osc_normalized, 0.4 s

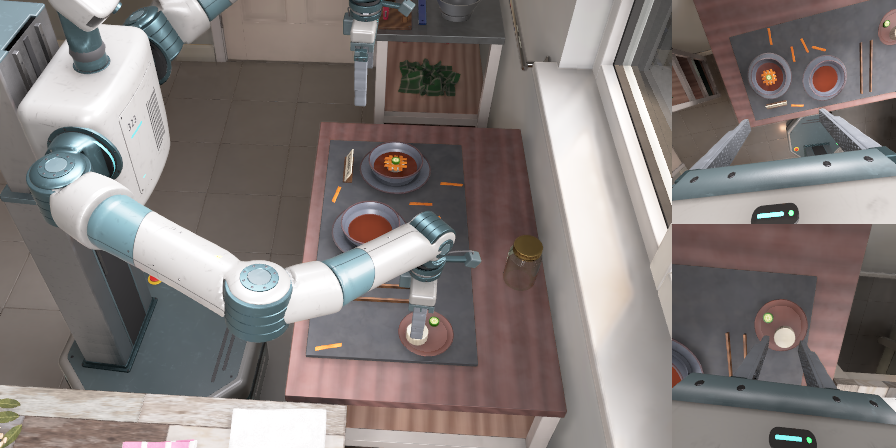R 714 -211 74, -1 0 -100, 0 -100 0, 55. L 548 235 323, 0 0 -100, 0 -100 0, 128. Base. Camera 677 -1031 1255, -10 66 -74, 99 14 -1

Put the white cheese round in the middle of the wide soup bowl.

[-0.001, -0.001, -0.014, 0.000, 0.000, 0.000, 0.15, 0.000, 0.000, 0.000, 0.000, 0.000, 0.000, -1.00, 0.000, 0.000, 0.000]
